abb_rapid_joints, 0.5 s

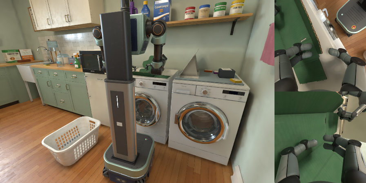R joints 14 -5 92 44 -91 -71, 527 -30 900, 16 76 -63, 13 62 78, 13, tips 0 -16 130, 12 15 131, -12 14 130. L joints 11 2 102 33 -108 -33, 472 137 876, 2 -49 -87, -71 61 -35, 40, tips 0 29 129, 12 -28 131, -12 -28 131. Torso joints 745. Base. Camera -889 -419 1195, 88 33 -35, 34 -94 -3
T_ROB_R: MoveAbsJ [13.8,-5.1,92.0,44.3,-90.8,-70.5], vmax, fine, tool0;
T_ROB_R: g_MoveTo 13.1;
T_ROB_R: Set_thumb [0.0,-15.8,129.7];
T_ROB_R: Set_index [11.5,14.6,130.7];
T_ROB_R: Set_middle [-11.5,14.3,130.1];
T_ROB_L: MoveAbsJ [11.4,2.5,101.5,33.4,-108.5,-32.7], vmax, fine, tool0;
T_ROB_L: g_MoveTo 39.7;
T_ROB_L: Set_thumb [0.0,29.0,129.3];
T_ROB_L: Set_index [11.5,-27.6,130.6];
T_ROB_L: Set_middle [-11.5,-28.0,131.0];
Set_torso [745.3];
Set_base [0.0,0.0,0.0];

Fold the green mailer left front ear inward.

T_ROB_R: MoveAbsJ [13.4,-5.7,89.7,43.7,-89.0,-72.4], vmax, fine, tool0;
T_ROB_R: g_MoveTo 13.6;
T_ROB_R: Set_thumb [0.0,-15.3,129.3];
T_ROB_R: Set_index [11.5,14.7,130.5];
T_ROB_R: Set_middle [-11.5,14.6,130.3];
T_ROB_L: MoveAbsJ [10.7,-1.5,101.7,29.2,-108.4,-33.7], vmax, fine, tool0;
T_ROB_L: g_MoveTo 40.1;
T_ROB_L: Set_thumb [0.0,28.8,129.2];
T_ROB_L: Set_index [11.5,-27.4,130.4];
T_ROB_L: Set_middle [-11.5,-28.1,130.9];
Set_base [0.1,-0.1,0.0];
